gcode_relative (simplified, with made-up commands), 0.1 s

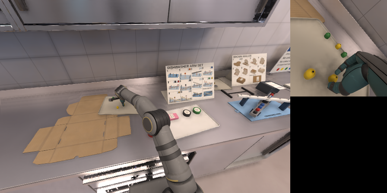R 667 184 20, 0 0 -100, 100 -5 0, 12, tips 12 22 104, 13 56 105, 5 37 62. Base. Camera 25 142 564, 78 -16 -61, -20 -98 0

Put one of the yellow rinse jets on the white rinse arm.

G91 G1 X0.0 Y0.0 Z0.0 A0.0 B0.0 C0.0 S5.4
M100 (index) 0.0 -1.2 0.0
